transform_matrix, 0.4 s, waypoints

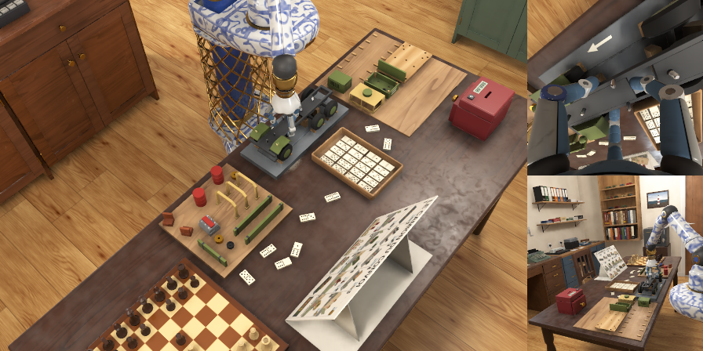R 405 -322 87, -1 0 -100, 88 48 -1, 52, tips 0 -35 146, 28 15 146, -31 17 146. Base. Camera 1174 -1209 1398, -42 42 -80, 76 65 -6
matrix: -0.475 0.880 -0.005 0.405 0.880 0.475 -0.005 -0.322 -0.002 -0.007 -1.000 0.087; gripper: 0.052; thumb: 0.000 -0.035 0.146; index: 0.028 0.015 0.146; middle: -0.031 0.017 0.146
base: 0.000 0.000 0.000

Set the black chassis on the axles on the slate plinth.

matrix: -0.475 0.880 -0.005 0.405 0.880 0.475 -0.010 -0.322 -0.006 -0.009 -1.000 0.076; gripper: 0.037; thumb: -0.001 -0.021 0.142; index: 0.021 0.010 0.144; middle: -0.018 0.003 0.141
